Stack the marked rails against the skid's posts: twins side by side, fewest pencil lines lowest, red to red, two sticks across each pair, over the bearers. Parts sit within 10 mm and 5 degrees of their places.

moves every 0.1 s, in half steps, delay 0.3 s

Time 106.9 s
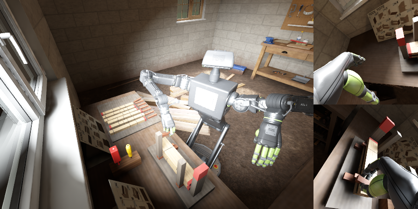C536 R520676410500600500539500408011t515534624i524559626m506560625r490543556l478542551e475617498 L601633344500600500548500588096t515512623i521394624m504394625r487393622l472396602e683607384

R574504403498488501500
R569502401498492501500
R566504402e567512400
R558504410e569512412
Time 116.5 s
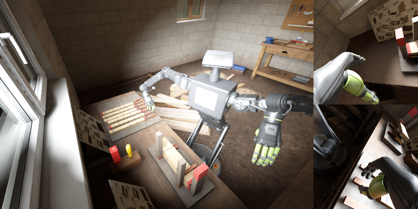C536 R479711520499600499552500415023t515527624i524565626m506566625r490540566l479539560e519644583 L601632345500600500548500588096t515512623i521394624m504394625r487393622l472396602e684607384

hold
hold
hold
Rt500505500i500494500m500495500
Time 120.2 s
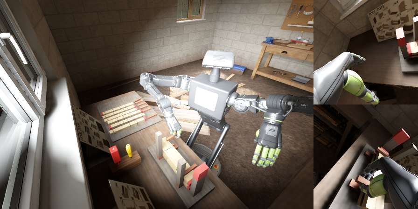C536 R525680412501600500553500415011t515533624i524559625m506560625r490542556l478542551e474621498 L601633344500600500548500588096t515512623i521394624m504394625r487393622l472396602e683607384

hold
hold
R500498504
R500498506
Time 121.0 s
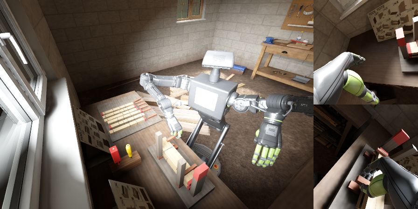C536 R525680412501600499553499415011t515533624i524559625m506560625r490542556l478542551e475621497 L601633344500600500548500588096t515512623i521394624m504394625r487393622l472396602e683607384

R472504476498504501500
R463510469498506501500
R464514469
R474516478498502501500
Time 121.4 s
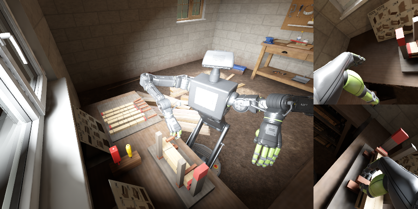C536 R523680410501600499552499414011t515533624i524559625m506560625r490542556l478542551e475621497 L601633344500600500548500588096t515512623i521394624m504394625r487393622l472396602e683607384

R486518490498502501500
R493518498
R499514503
R501508502e501494497
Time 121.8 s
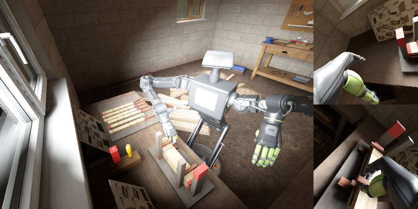C536 R517683404500600499549499413011t515533624i524559625m506560625r490542556l478542551e475625494 L601633344500600500548500588096t515512623i521394624m504394625r487393622l472396602e683607384

Re501494497
hold
hold
R500502504t501511496i499494498m500496498r500501500
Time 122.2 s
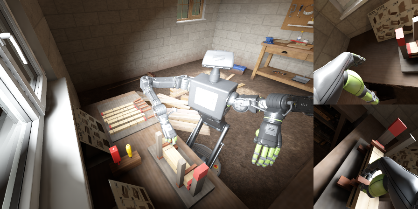C536 R516686403500600498549498413011t515533624i523559625m506559625r490542556l478542551e475625493 L601633345500600500548500588096t515512623i521394624m504394625r487393622l472396602e684607384

Rt500504499i500498499m500498499
Rt500499500i500501500m500501500r500499500
Rt500497500i500503500m500503500r500499500
R500500504t500496500i500505500m500505500
hold
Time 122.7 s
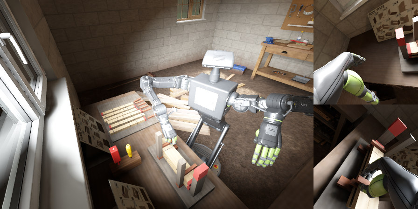C536 R516686403500600498549498413012t515532624i524559625m506560624r490543556l478542551e475625493 L601633344500600500548500588096t515512623i521394624m504394625r487393622l472396602e683607384

Rm500502500
Ri500502500r500499502l500499502
Ri500502500m500501500r500499504l500499503
R501496504m500501501l501497504
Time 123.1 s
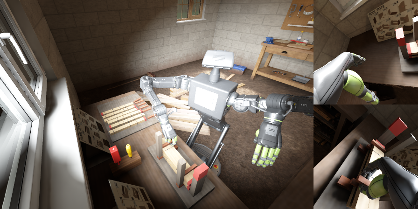C536 R516686404500600498549498413021t514528624i524564625m506564624r490542556l478542551e475625493 L601633344500600500548500588096t515512623i521394624m504394625r487393622l472396602e684607384

Rr500499506l501499505
Rl500500503
Rr500500504l500500503
Rr500500502
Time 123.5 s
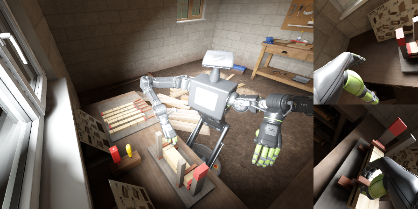C536 R517686404500600498549498413023t514528624i524566625m506565625r490540561l479539555e475625494 L601633344500600500548500588096t515512623i521394624m504394625r487393622l472396602e684607384

R499486503t501492500i500508500m500508500r500500502l500500502
R501464502
R505454513l500500501
R512456532i500502500
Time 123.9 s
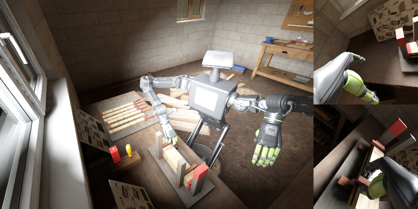C536 R517686404500600498549498413023t514528624i524566625m506566625r490540565l478539558e475625494 L601633344500600500548500588096t515512623i521394624m504394625r487393622l472396602e684607384

R503472552
R481490567
R451506572e492512580
R423518574502498499500e495522588
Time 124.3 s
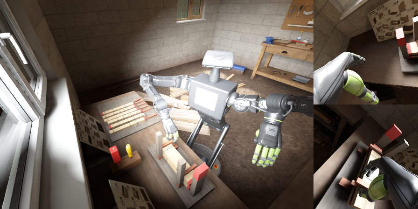C536 R518677408500600498549498413038t515520624i524574625m506573625r490540566l478539559e474622497 L601633344500600500548500588096t515512623i521394624m504394625r487393622l472396602e684607384

R410524573e499532588
R406528572e505532586
R404526573
R404526573
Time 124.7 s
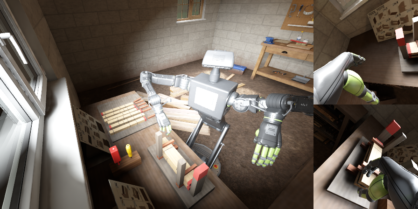C536 R505679423500600498550499413039t515520624i524574625m506573625r490540566l478539559e473624514 L601633345500600500548500588096t515512623i521394624m504394625r487393622l472396602e683607384

R404526573
R406526572501498502500
R404526573e513512540
R405524570e511508528
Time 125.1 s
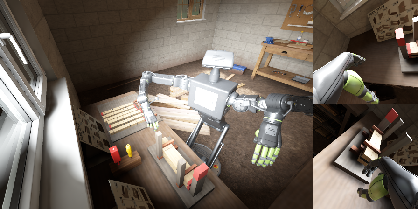C536 R482686440500600498550498413039t515520624i524574625m506573625r490540566l478539559e475633535 L601633345500600500548500588096t515512623i521394624m504394625r487393622l472396602e683607384

R405524570502498499500e510506520
R406528572e504510509
R405524570501498502500e500508500
R406524572
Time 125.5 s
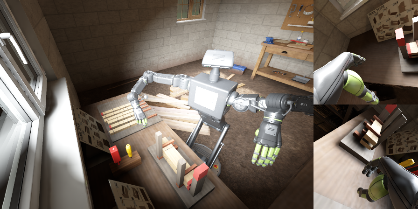C536 R463691454500600498550499414039t515520624i524574625m506573625r490540566l478539559e477635541 L601633345500600500548500588096t515512623i521394624m504394625r487393622l472396602e684607384

R409524569
R413524565
R425520556501498502500
R447512540
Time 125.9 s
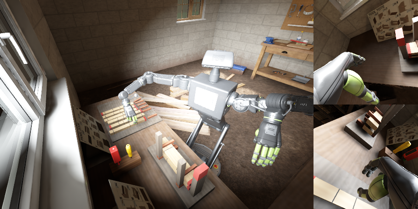C536 R442697469500600498551499414039t515520624i524574625m506573625r490540566l478539559e478637541 L601633345500600500548500588096t515512623i521394624m504394625r487393622l472396602e683607384

R472506521
R491500510
hold
hold
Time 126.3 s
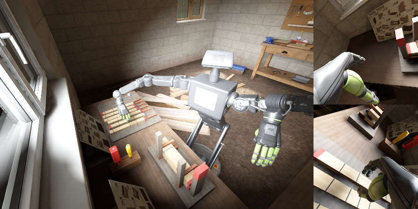C536 R427702479500600498552499415039t515520624i524574625m506573625r490540566l478539559e475640535 L600633345500600500548500588096t515512623i521394624m504394625r487393622l472396602e683607384

hold
R500498500
B500499500
B498492500
B494479500
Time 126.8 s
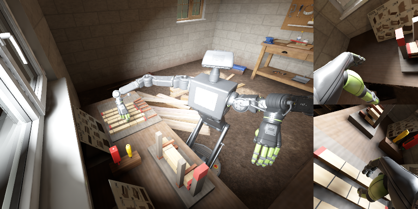C536 R427702480499600499552499415039t515520624i524574625m506573625r490540566l478539559e475640534 L601633345500600500548500588096t515512623i521394624m504394625r487393622l472396602e683607384

B490465500
B488455500
B487449500
B487449500
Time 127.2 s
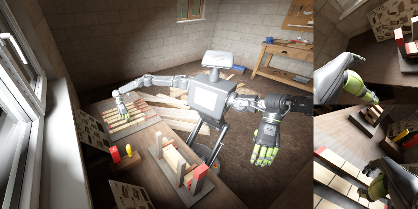C536 R425701483499600499552500415039t515520624i524574625m506573625r490540566l478539559e471640541 L599634348499600501548499588096t515512623i521394624m504394625r487393622l472396602e679607392

B488455500
B491466500
B495480500
hold
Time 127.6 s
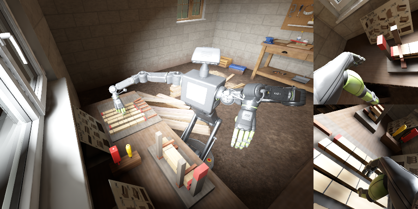C536 R413702502500600498552499414039t515520624i524574625m506573625r490540566l478539559e462640555 L587632368500600500548500587096t515512623i521394624m504394625r487393622l472396602e670607406

hold
hold
hold
hold
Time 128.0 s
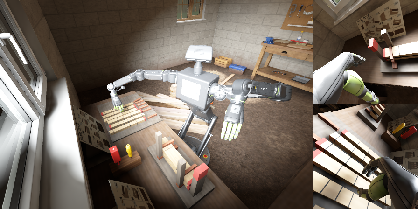C536 R408702511499600498552499415039t515520624i524574625m506573625r490540566l478539559e456640564 L582632376500600500548500588096t515512623i521394624m504394625r487393622l472396602e665608414

hold
hold
hold
hold
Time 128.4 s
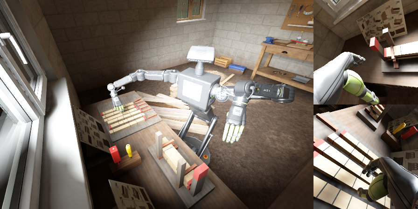C536 R408702510499600499552499415039t515520624i524574625m506573625r490540566l478539559e456640564 L582633375500600500548500588096t515512623i521394624m504394625r487393622l472396602e665607415

hold
R503512501
R501528502
R501532502
